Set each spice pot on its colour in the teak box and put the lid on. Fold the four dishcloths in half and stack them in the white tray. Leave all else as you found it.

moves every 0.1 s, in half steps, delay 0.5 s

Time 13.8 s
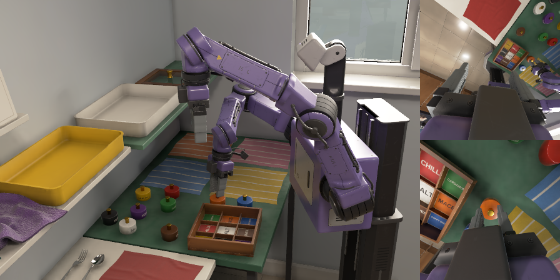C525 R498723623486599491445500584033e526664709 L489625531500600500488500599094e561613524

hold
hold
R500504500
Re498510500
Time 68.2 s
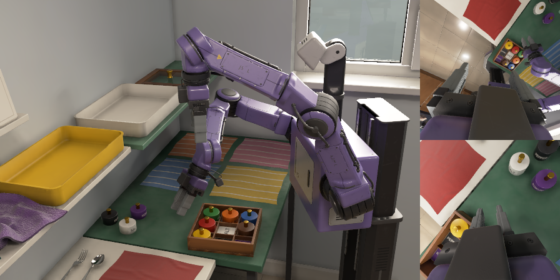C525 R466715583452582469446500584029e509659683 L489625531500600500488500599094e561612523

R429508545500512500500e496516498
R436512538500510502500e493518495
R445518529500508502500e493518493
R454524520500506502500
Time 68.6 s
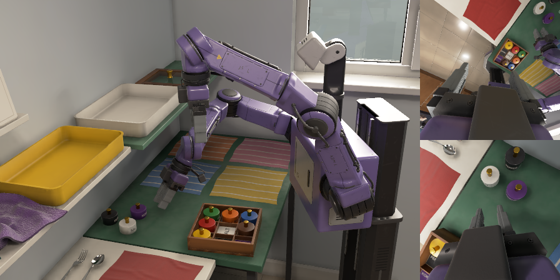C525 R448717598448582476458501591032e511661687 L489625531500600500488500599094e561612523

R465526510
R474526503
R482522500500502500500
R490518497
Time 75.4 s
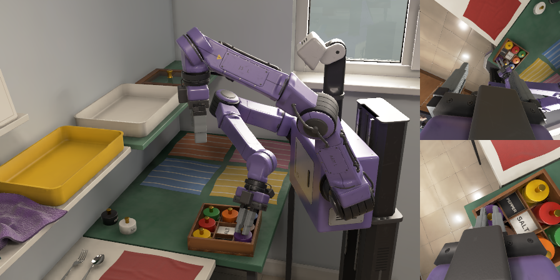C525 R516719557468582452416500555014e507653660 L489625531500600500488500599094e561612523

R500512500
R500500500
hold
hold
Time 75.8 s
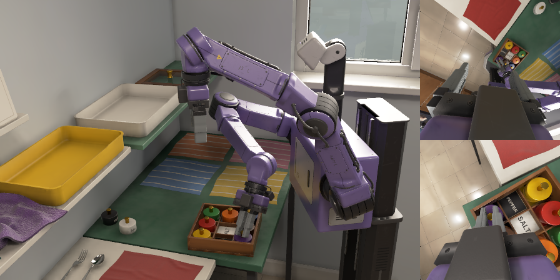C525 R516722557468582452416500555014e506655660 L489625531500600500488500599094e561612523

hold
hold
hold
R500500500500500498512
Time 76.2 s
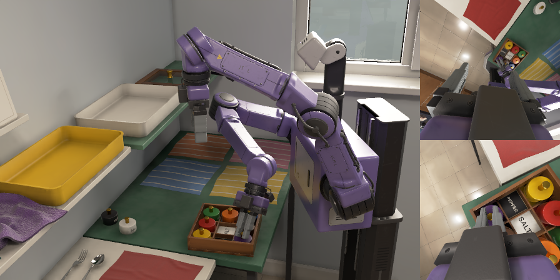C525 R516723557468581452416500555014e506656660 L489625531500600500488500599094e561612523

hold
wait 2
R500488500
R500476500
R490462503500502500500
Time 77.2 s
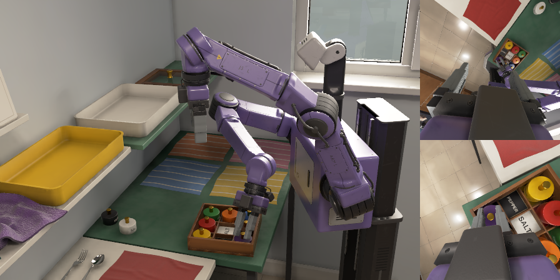C525 R516722557469582452416500555026e506656660 L489625531500600500488500599094e561612523

R392496539500522500503e501514544
R388502542500522500500e501516540
R388502542500522500500e500516536
R388502542500522502500e502514530
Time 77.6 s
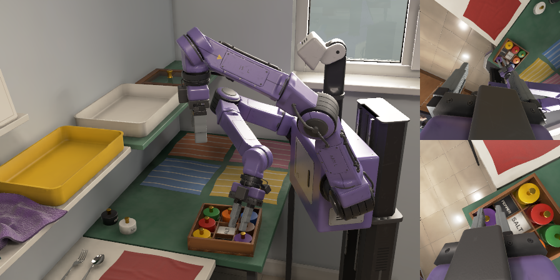C525 R513716558468582453417500556026e507652663 L489625531500600500488500599094e561612523

R386504542500524500500e501516524
R386504542500524500500e500516518
R386504542500522500503e498518514
R386504542500522502500e497516508
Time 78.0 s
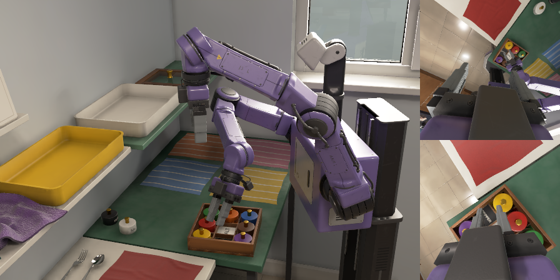C525 R493714565462582457426501567029e507654670 L489625531500600500488500599094e561612523

R388504542500520502500e497516504
R388506540500520502500e496514497
R388504538500518500500e493518491
R391506533500516500500e492520487
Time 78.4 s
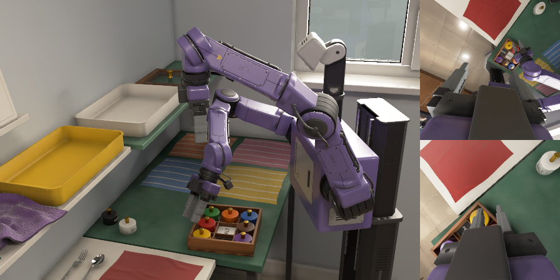C525 R474715572457582463435501576029e508657675 L489625531500600500488500599094e561612523

R399506530500514500500e492520485
R407508527500512502500e492520481
R414508524500510502500e491518477
R424510519500510502500e491520475
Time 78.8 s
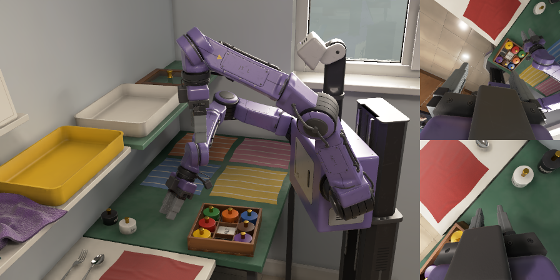C525 R455716579453582468445500583032e507660676 L489625531500600500488500599094e561612523

R431514514500508500500
R443520509500506500500
R452524506
R466526500500502502500
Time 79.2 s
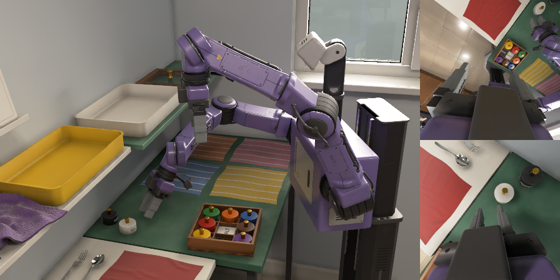C525 R438717584451583473452500587032e506663673 L489625531500600500488500599094e561612523

R475526497
R485524496
R489518495
hold
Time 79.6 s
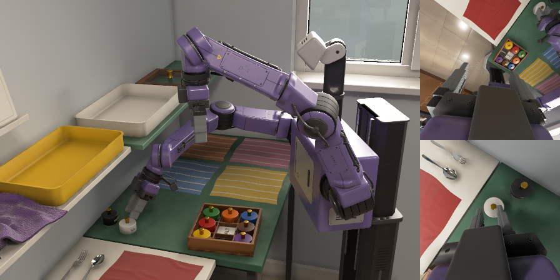C525 R427719587450583475455500589032e504666668 L489625531500600500488500599094e561612523

R498504498
hold
R500500500500502500468
hold
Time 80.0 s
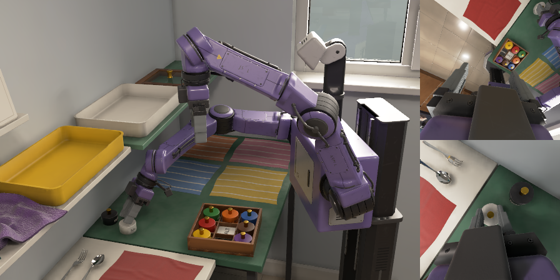C525 R422724587449582475456500590032e503669665 L489625531500600500488500599094e561612523

hold
hold
hold
hold
R502490500
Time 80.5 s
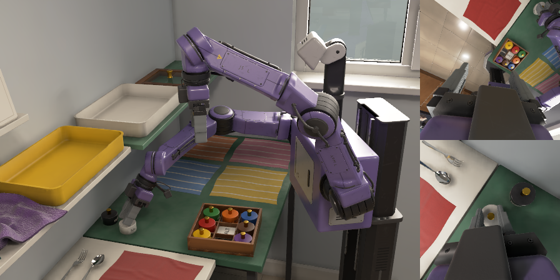C525 R422725586449582475456500590031e503670664 L489625531500600500488500599094e561612523

R508480499500498500500
R524470499500496500500e505488522
R544468497500494500500
R566468494498492500500
R584470494500490500500
R596468492500490500500e514472549
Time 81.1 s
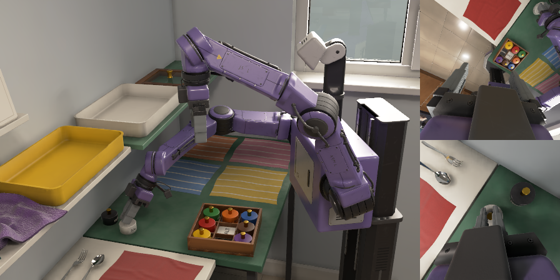C525 R422724586449582476457500590014e503670664 L489625531500600500488500599094e561612523

R604466492500488500500
R605462489500486500500
R607460489500486500500
R607462489500486498500e518468532
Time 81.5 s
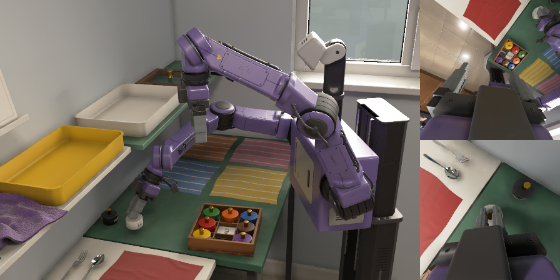C525 R428720586449582474454500589014e504667668 L489625531500600500488500599094e561612523

R609464487500486498500e517474528
R611472487500484498500e515478524
R611480487500484500500e514478518
R613488486500484500500e514478514
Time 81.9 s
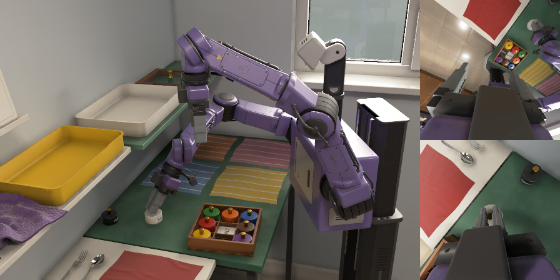C525 R447713584451582470448500585014e507661676 L489625531500600500488500599094e561612523

R613494484500484500500e511480509
R609498485502484498500e509482505
R603500486500486498500e506484499
R595502488500488498500e506484497
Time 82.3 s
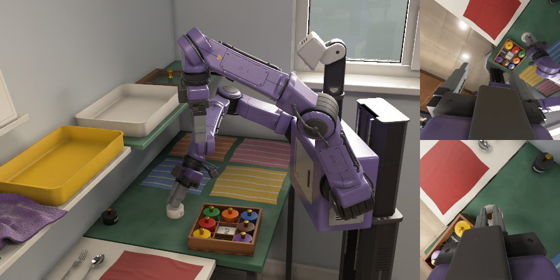C525 R465708582454582466441500580014e510656682 L489625531500600500488500599094e561612523

R587502489500488500500e503486496
R575504491500490500500
R564510492500490500500
R549518492
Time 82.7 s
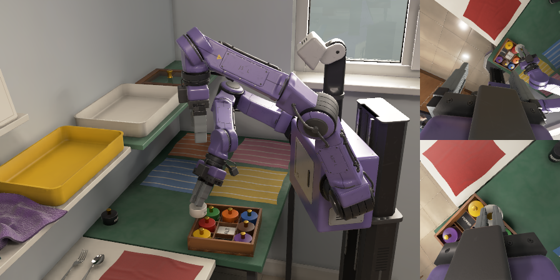C525 R483706579457582462434500575014e512653684 L489625531500600500488500599094e561612523

R536524494500494500500
R520524498
R510522499
hold
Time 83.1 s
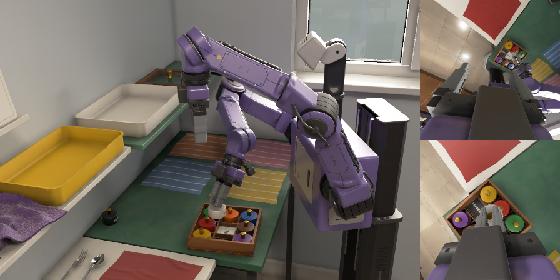C525 R498707578459582459429500570014e513650683 L489625531500600500488500599094e561612523

hold
hold
R500500500
hold
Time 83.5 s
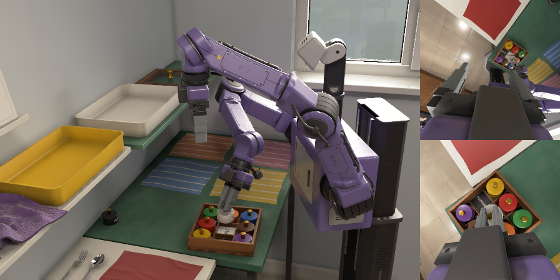C525 R503710577461582458427500568014e512650681 L489625531500600500488500599094e561612523

hold
R500502500
R500506500
R500512500
R500514500
R500514500
R500514500e496512497
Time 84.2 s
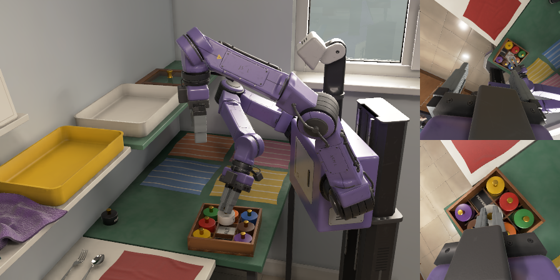C525 R504712577461582458427500568014e512650681 L489625531500600500488500599094e561612523

R500514500e496512497
R500514500e496512497
R500514500e496510498
R502514500
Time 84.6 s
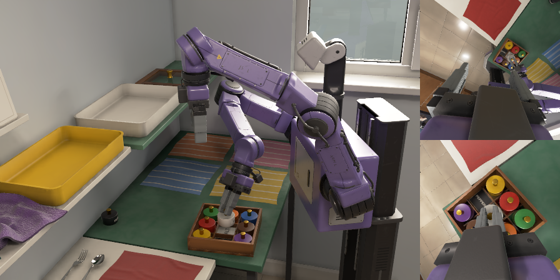C525 R504714577461582458427500568014e511651681 L489625531500600500488500599094e561612523

R500512500
R500512500
R500514500
R500514500500502500500
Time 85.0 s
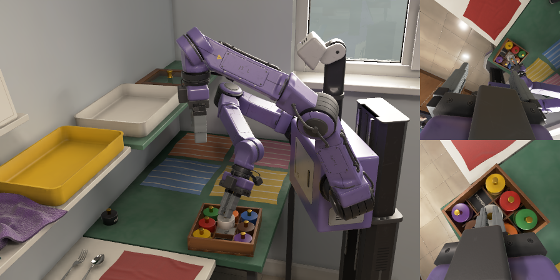C525 R503716577461582458427500568014e511653680 L489625531500600500488500599094e561612523

R500514500
R500514500
R500514500
R500514500
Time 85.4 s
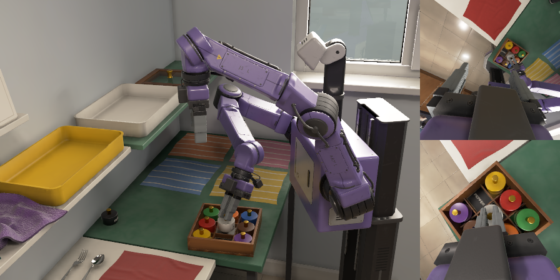C525 R504719577461582458427500568014e510654680 L489625531500600500488500599094e561612523

R502512500
R502510500
R500500500
hold
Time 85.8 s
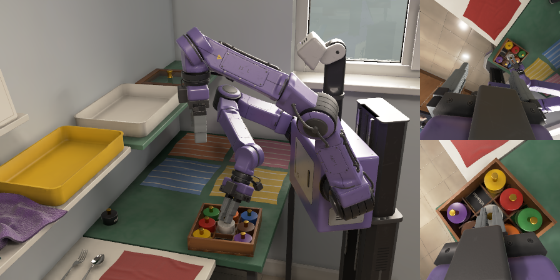C525 R503721577461582458427500569014e509655679 L489625531500600500488500599094e561612523

hold
hold
hold
hold
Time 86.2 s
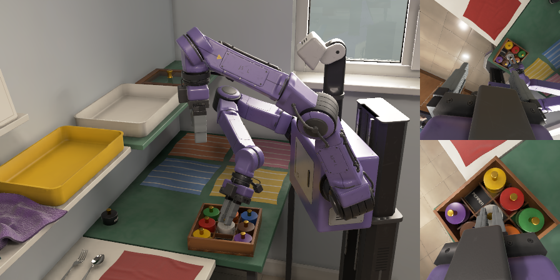C525 R503723576460581458427500569014e509656679 L489625531500600500488500599094e561612523

R500500500500500500512
hold
hold
R502500500
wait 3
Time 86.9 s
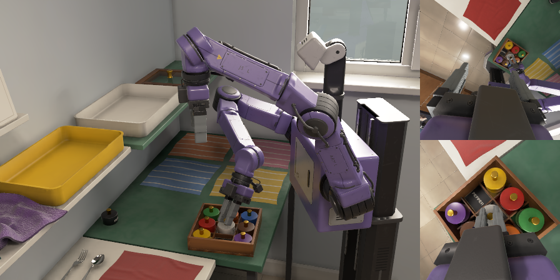C525 R503723577461582458427500569017e509656679 L489625531500600500488500599094e561612523

R500488500
R498476500
R488460503502502500500
R475454509502506500500
R448460516500512500500e513488523
R422472525500518500503e509502527
R401486532500522500500e505512526
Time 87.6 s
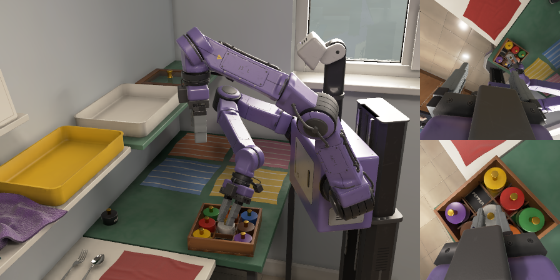C525 R504723576461582458427500569026e509655679 L489625531500600500488500599094e561612523

R390496538500524500500e503514522
R384502540500526500500e502512516
R382504540500526500500e499514510
R382504542500528500500e497516504
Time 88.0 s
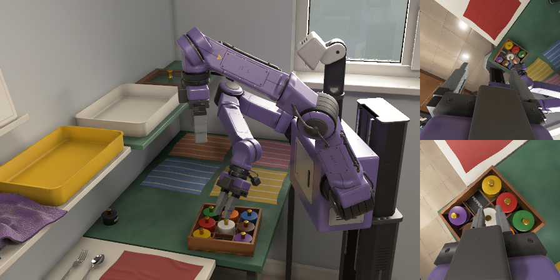C525 R500716578459582460429500571026e511652681 L489625531500600500488500599094e561612523

R382506542500526500503e494518499
R384508544500526500500e494516497
R384510544500526502500e491518491
R386510544500526502500
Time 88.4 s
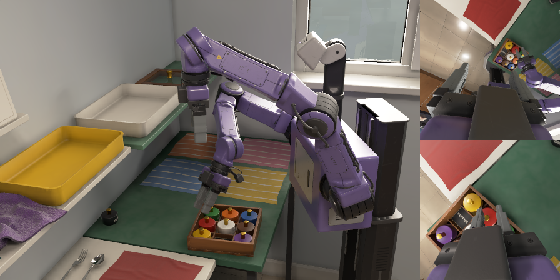C525 R482714583455582465439500579029e512654685 L489625531500600500488500599094e561612523

R386512542500524502500
R384512538500522500500
R383510532500520500500e482522466
R386508524500516502500e479526456
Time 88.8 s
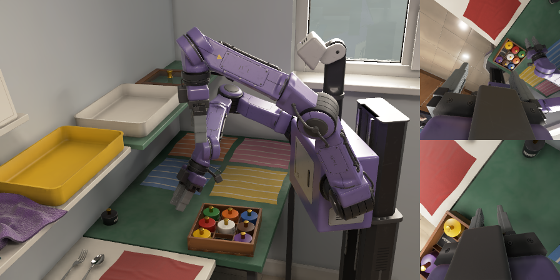C525 R462715591450582473452500588032e511657686 L489625531500600500488500599094e561612523

R393506517500514502500e480528454
R402506508500510502500
R410504503500508502500
R417506500500506502500
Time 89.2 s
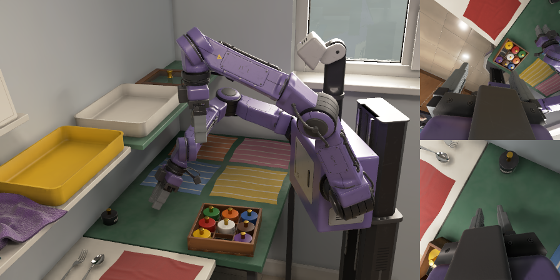C525 R443717598447582480465500594032e509659683 L489625531500600500488500599094e561612523

R427508497
R437512496500504502500
R447516494
R457518495
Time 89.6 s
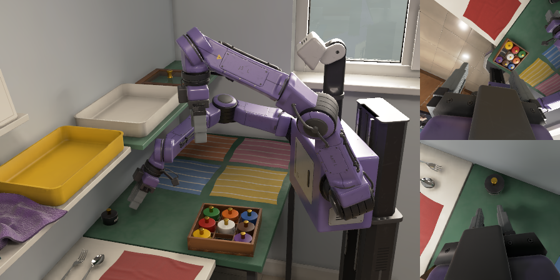C525 R426718601445582485473500596032e506664675 L489625531500600500488500599094e561612523

R467520494
R477518495498500500500
R485516496
hold
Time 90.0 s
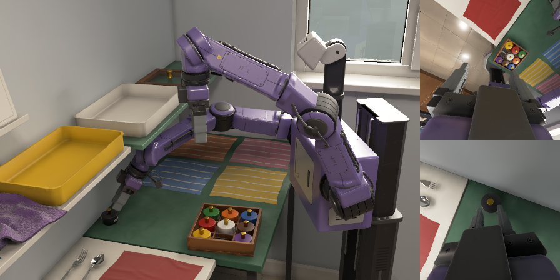C525 R411720602445582487477499597032e503667665 L489625531500600500488500599094e561612523

hold
hold
R500500500500500500468
hold
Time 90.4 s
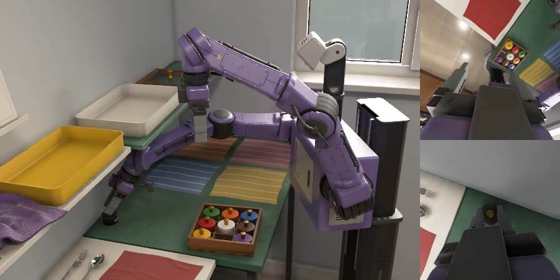C525 R405723601444582488477499597032e503671657 L489625531500600500488500599094e561612523

hold
hold
hold
hold
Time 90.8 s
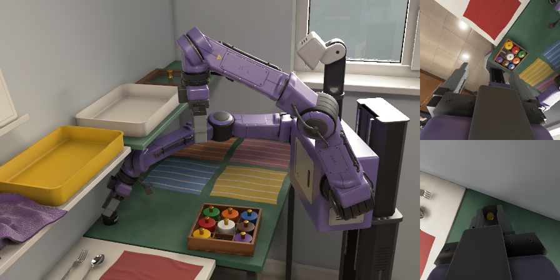C525 R404725601445582487477500597032e503672656 L489625531500600500488500599094e561612523

R504490498
R510482497e502496514
R527476491500496502500
R546476484500492502500
R570480477500488500500
R585484472500486500500
R599488466500484498500e511472557
